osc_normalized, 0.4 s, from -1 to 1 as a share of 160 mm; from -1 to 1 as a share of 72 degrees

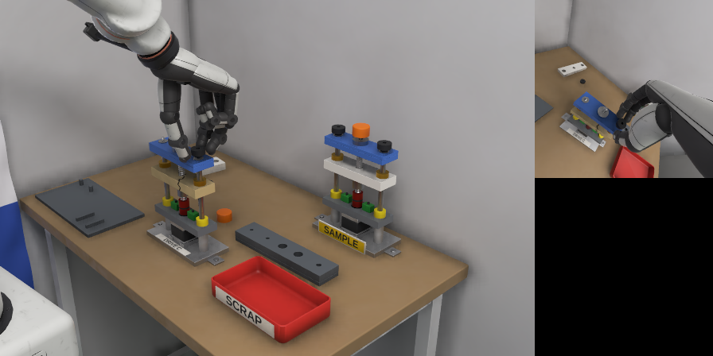R 539 44 220, 0 0 -100, 100 -1 0, 29, tips 21 41 177, 34 91 178, 9 91 178, -14 57 94, -31 55 84. Base. Camera -166 -754 651, 67 61 -42, 66 -75 -1

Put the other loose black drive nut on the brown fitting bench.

[0.003, 0.009, -0.006, -0.007, 0.003, -0.220, 0.58, 0.000, 0.000, 0.000, 0.000, 0.000, 0.000, 0.000, 0.000, 0.000, 0.000, 0.000, 0.000, -0.003, 0.000, 0.006, 0.000, 0.000, 0.000]
